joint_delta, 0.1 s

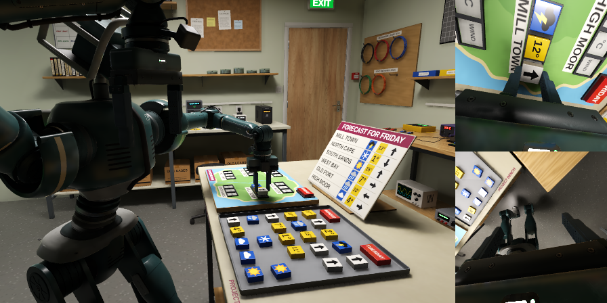R joints 153 45 -118 104 -46 100 -128, 358 -213 366, 0 0 -100, 0 -100 0, 110. L joints 111 91 -120 117 -94 82 -32, 340 428 54, 0 0 -100, 84 54 0, 35. Torso joints 393. Base. Camera 648 -583 433, -40 89 -22, 92 40 -2

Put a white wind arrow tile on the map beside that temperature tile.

L493499496499496490501492
